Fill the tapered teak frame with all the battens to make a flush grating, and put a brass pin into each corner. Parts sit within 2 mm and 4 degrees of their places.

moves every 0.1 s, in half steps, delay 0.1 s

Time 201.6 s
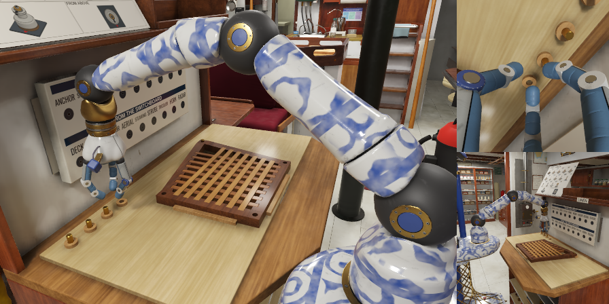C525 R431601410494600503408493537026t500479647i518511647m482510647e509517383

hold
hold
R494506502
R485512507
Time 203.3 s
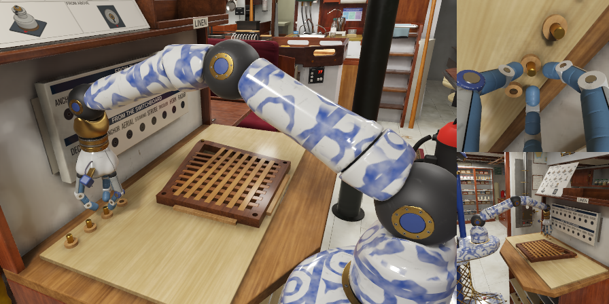C525 R424611413494600504407493537026t500479647i518511647m482510647e502528384

R500510500
R500506500
hold
hold
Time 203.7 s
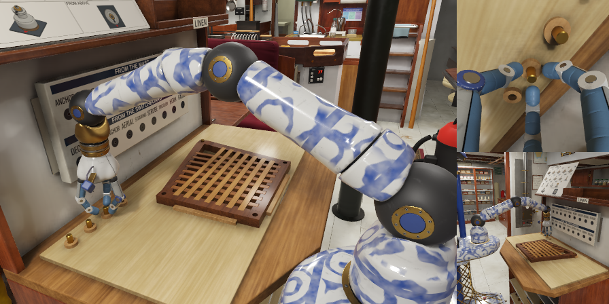C525 R423614413493600504407492536026t500479647i518511647m482510647e502529384

hold
Rt500506500i495497500m506497500
hold
Rt500506500i495497500
Rt500506499i495496499m506497499
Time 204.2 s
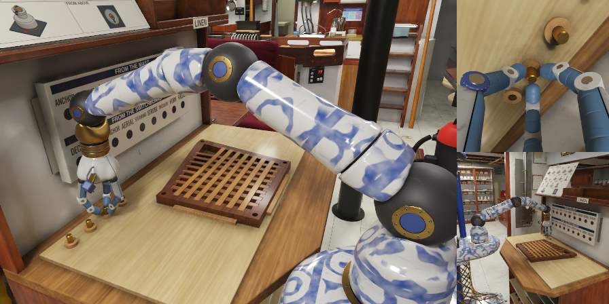C525 R424614413493600504407492536017t500484647i514509647m486508647e502529384

Rt500506500i495497500m506497500
Rt500505500i495497500m505497500
Rt500501500i499499499m502499499
Rt500503497i495497496m506496495
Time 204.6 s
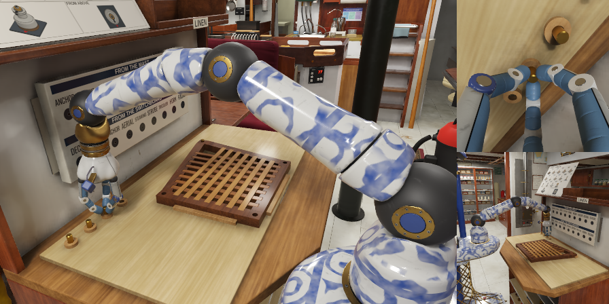C525 R424614413493600504407492536009t500488648i511506648m489507648e502529384

Rt500507496i491495494m510494493
Rt500509495i489494493m511493493
hold
hold
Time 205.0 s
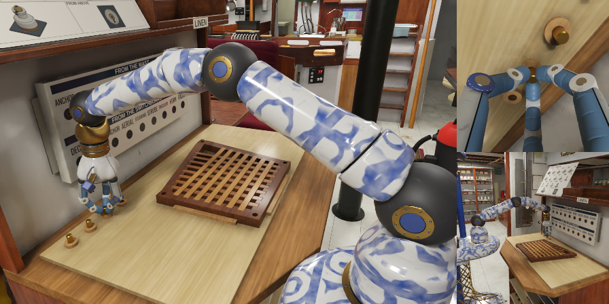C525 R424614413493600504407492536007t500488646i510506646m490506646e502529384

R502480499i490494495
R507462502
R533454514
R564462529
